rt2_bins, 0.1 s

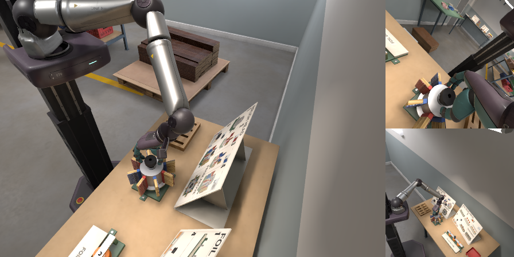R 487 48 998, 0 0 -100, -87 -48 0, 52, tips 14 13 124, 24 81 125, 6 80 125, -10 40 60, -22 40 54. Base. Camera 895 -205 1625, -46 54 -71, 74 67 3

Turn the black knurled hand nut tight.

0 129 128 128 127 127 169 119 128 128 128 128 128 128 128 128 128 128 128 128 128 127 129 128 128 128
